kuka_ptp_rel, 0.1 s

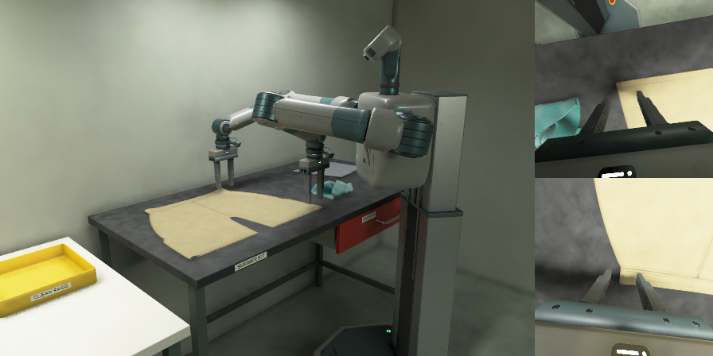R joints 98 59 -111 91 -86 75 -99, 614 -455 896, -1 0 -100, 77 64 0, 58. L joints 101 -23 -106 113 91 -68 83, 259 -204 897, 0 0 -100, 77 63 0, 60. Torso joints 704. Base. Camera 578 1380 1432, -8 -96 -27, -100 9 -2

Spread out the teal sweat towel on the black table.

R: PTP_REL {A1 -0.24, A2 -0.06, A3 -0.04, A4 -0.08, A5 -0.09, A6 -0.24, A7 0.00}
L: PTP_REL {A1 -0.61, A2 0.05, A3 -0.08, A4 -0.06, A5 -0.47, A6 -0.36, A7 0.05}
